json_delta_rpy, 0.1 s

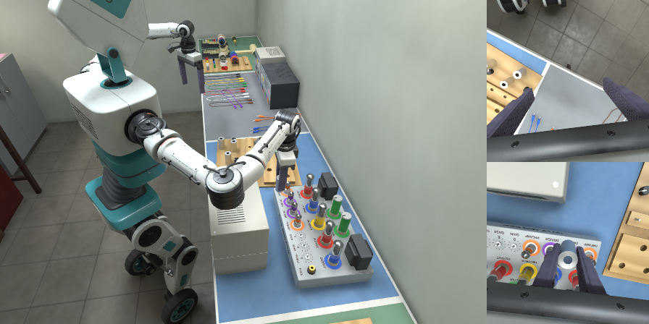R 352 -491 181, 0 1 -100, 61 80 1, 29. L 480 177 283, 0 0 -100, 0 100 0, 128. Base. Camera -259 -953 916, 52 56 -64, 72 -69 -1

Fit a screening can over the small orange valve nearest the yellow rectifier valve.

{"right": {"position": {"x": -4.5, "y": -22.2, "z": 4.8}, "grip": 0.00}}
